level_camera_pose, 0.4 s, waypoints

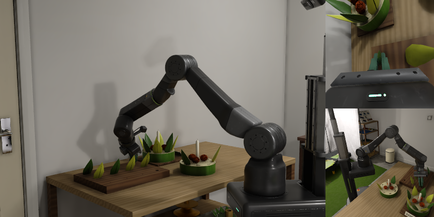R -140 478 1935, 15 77 62, 63 42 -66, 9. Base. Camera 533, 0 13 99, 100 1 0
R465619734515577562563542434009 B500500500

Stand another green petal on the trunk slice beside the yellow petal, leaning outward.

R465611734514577562563542434007
